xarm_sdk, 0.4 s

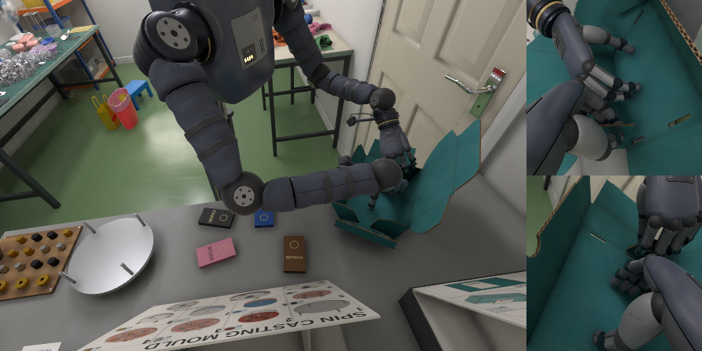R 520 -7 17, 1 1 -100, 14 99 1, 65, tips 15 6 124, 21 85 125, 4 86 125, -12 87 122, -28 89 109. L 540 96 44, 48 1 -88, -24 96 -12, 0, tips 12 -39 123, 20 -50 124, 5 -51 125, -13 -54 122, -34 -52 109. Base. Camera 528 -569 634, -42 56 -71, 85 53 -9
right.set_servo_cartesian([519.6, -7.4, 16.7, 179.5, 0.6, 171.7])
right.set_gripper_position(572)
right.move_thumb(14.9, 5.6, 123.8)
right.move_index(21.0, 84.8, 125.2)
right.move_middle(4.1, 85.7, 124.7)
right.move_ring(-12.4, 87.0, 121.9)
right.move_little(-27.9, 88.7, 109.4)
left.set_servo_cartesian([539.7, 96.0, 44.5, -172.0, 27.7, -162.4])
left.set_gripper_position(0)
left.move_thumb(12.2, -38.7, 123.2)
left.move_index(20.1, -50.1, 123.7)
left.move_middle(5.2, -51.5, 125.4)
left.move_ring(-12.5, -53.8, 121.6)
left.move_little(-34.3, -52.2, 109.3)
base.move(0.0, 0.0, 0.0)

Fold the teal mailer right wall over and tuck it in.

right.set_servo_cartesian([517.6, -11.1, 10.1, 179.8, 0.1, 171.7])
right.set_gripper_position(552)
right.move_thumb(15.3, 7.8, 124.4)
right.move_index(21.4, 85.2, 125.8)
right.move_middle(4.1, 85.7, 124.8)
right.move_ring(-12.5, 87.5, 121.8)
left.set_servo_cartesian([535.5, 99.5, 14.7, -172.9, 25.1, -162.4])
left.move_thumb(20.2, -72.6, 104.7)
left.move_index(19.4, -34.4, 115.6)
left.move_middle(5.3, -39.9, 119.4)
left.move_ring(-11.8, -49.1, 119.7)
left.move_little(-27.3, -49.9, 108.6)
base.move(0.2, 0.0, 0.0)
